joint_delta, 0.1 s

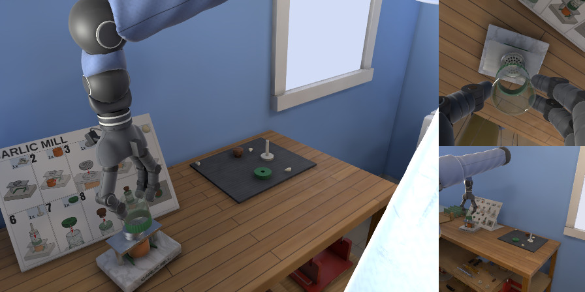R joints 106 -8 -106 96 -71 14 -114, 598 295 187, 0 0 -100, 62 -79 0, 49, tips 0 -36 176, 15 35 178, -15 35 178. Torso joints 764. Base. Camera 22 327 583, 82 -35 -45, -41 -91 -5

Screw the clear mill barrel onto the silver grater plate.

R496490493475503501486485t500512497i500491498m500491498 B500500500
